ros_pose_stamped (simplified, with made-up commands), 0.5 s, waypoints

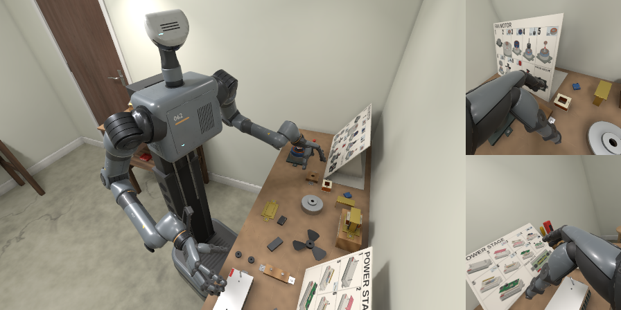R 463 -240 211, 77 50 -39, 61 -76 22, 96, tips 17 -13 122, 29 106 123, 6 107 125, -18 107 121. L 422 421 142, 36 -16 -92, -33 -94 4, 96, tips 17 13 122, 29 -105 124, 6 -107 124, -13 -40 67. Base. Camera 746 -434 897, -56 55 -62, 74 67 -7
right_pose: {position: {x: 0.4630, y: -0.2403, z: 0.2107}, orientation: {x: -0.765, y: -0.332, z: -0.544, w: 0.091}}
right_gripper: {position: 0.0960}
right_thumb: {thumb_x: 0.0168, thumb_y: -0.0127, thumb_z: 0.1219}
right_index: {index_x: 0.0291, index_y: 0.1060, index_z: 0.1235}
right_middle: {middle_x: 0.0056, middle_y: 0.1070, middle_z: 0.1246}
right_ring: {ring_x: -0.0180, ring_y: 0.1068, ring_z: 0.1211}
left_pose: {position: {x: 0.4224, y: 0.4212, z: 0.1422}, orientation: {x: 0.966, y: -0.163, z: 0.194, w: 0.052}}
left_gripper: {position: 0.0960}
left_thumb: {thumb_x: 0.0170, thumb_y: 0.0127, thumb_z: 0.1218}
left_index: {index_x: 0.0290, index_y: -0.1050, index_z: 0.1238}
left_middle: {middle_x: 0.0056, middle_y: -0.1072, middle_z: 0.1244}
left_ring: {ring_x: -0.0131, ring_y: -0.0402, ring_z: 0.0667}
base: {forward: 0.0000, left: 0.0000, turn_left: 0.000}

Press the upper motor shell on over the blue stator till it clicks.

right_pose: {position: {x: 0.4629, y: -0.2403, z: 0.2109}, orientation: {x: -0.765, y: -0.332, z: -0.544, w: 0.092}}
right_index: {index_x: 0.0291, index_y: 0.1059, index_z: 0.1235}
left_pose: {position: {x: 0.4711, y: 0.3091, z: 0.0910}, orientation: {x: 0.923, y: -0.280, z: 0.252, w: 0.076}}
left_thumb: {thumb_x: 0.0171, thumb_y: 0.0128, thumb_z: 0.1217}
left_index: {index_x: 0.0287, index_y: -0.1061, index_z: 0.1237}
left_middle: {middle_x: 0.0056, middle_y: -0.1070, middle_z: 0.1252}
left_ring: {ring_x: -0.0131, ring_y: -0.0402, ring_z: 0.0669}
